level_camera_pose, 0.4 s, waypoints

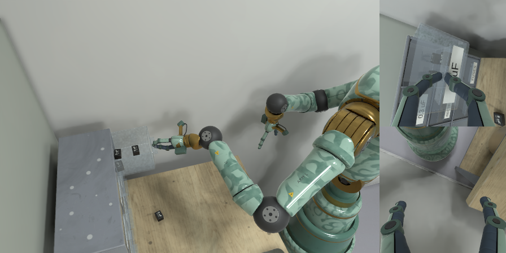R 289 795 727, 2 100 -2, -74 0 -68, 83, tips 0 -50 96, 0 49 97. L -99 662 582, -92 37 15, 40 89 24, 0, tips 0 5 96, 0 -5 97. Camera 893, 0 71 71, 100 0 0
R572699432502600498426500432083t500500500i500500500 L475666396408537515540589524000t500500500i500500500

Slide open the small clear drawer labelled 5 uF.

L476666396408537516540588525016t500511500i500490500
